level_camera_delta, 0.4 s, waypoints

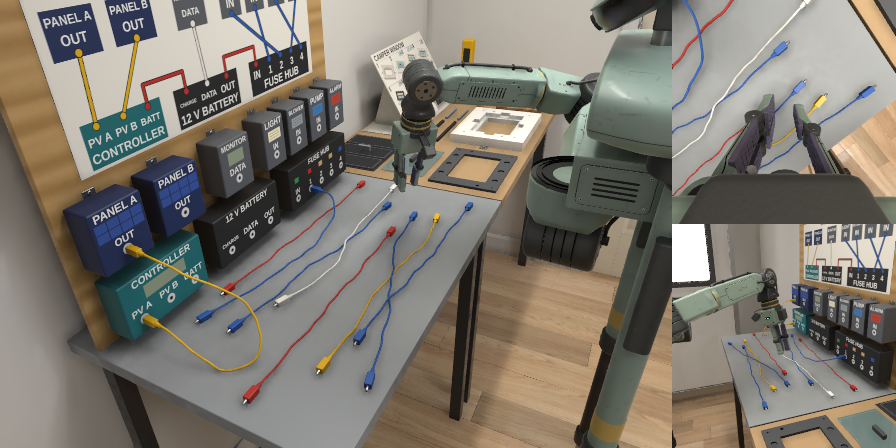R 133 518 1068, -8 97 24, 96 1 30, 24. Base. Camera 648, -3 51 86, 100 6 0

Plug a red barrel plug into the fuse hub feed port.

R507530449497557499500 B499500500
